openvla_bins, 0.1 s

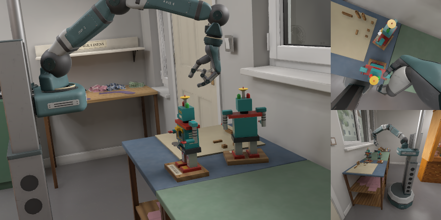R 111 -110 1371, -71 64 28, 68 73 7, 17, tips 15 24 124, 15 69 126, 6 43 74. Base. Camera 557, -8 -97 -22

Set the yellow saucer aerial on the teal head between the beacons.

114 132 125 125 136 117 166 129 119 127 129 137 127 128 128 128 128 128 128
